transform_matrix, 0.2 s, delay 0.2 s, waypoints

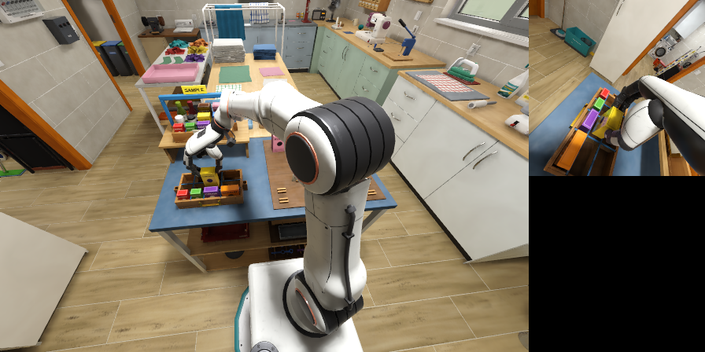R 519 321 159, 0 2 -100, -1 100 2, 52, tips 22 31 177, 34 104 178, 9 104 177, -14 61 79, -31 60 72. Base. Camera 18 149 686, 64 -7 -76, -11 -99 0
matrix: -1.000 -0.006 -0.004 0.519 -0.006 1.000 0.016 0.321 0.004 0.017 -1.000 0.159; gripper: 0.052; thumb: 0.022 0.031 0.177; index: 0.034 0.104 0.178; middle: 0.009 0.104 0.177; ring: -0.014 0.061 0.079; little: -0.031 0.060 0.072
base: 0.000 0.000 0.000

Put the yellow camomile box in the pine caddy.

matrix: -1.000 0.009 -0.010 0.520 0.009 1.000 0.020 0.321 0.010 0.020 -1.000 0.126; gripper: 0.037; thumb: 0.023 0.049 0.173; index: 0.033 0.094 0.176; middle: 0.009 0.094 0.175; ring: -0.014 0.062 0.079
